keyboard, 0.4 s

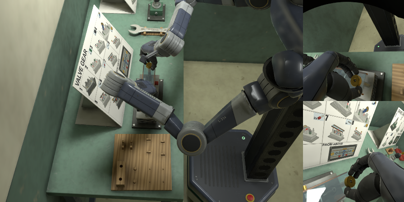R -11 1078 912, 0 100 0, -58 -1 82, 26, tips 16 25 125, 24 65 125, 6 67 125, -10 43 56, -22 42 51. L -21 1079 715, 0 100 0, -79 0 -61, 25, tips 14 -25 124, 24 -66 125, 6 -66 124, -10 -43 56, -22 -42 51. Base. Camera 1217, 0 83 56, 100 0 0

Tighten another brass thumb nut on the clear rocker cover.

R> a2 s1 q15 thumb -1 -1 -1 L> q15 z3 thumb 0 1 0 index 0 -2 0 middle 0 -1 0 ring 0 1 4 little 1 2 4
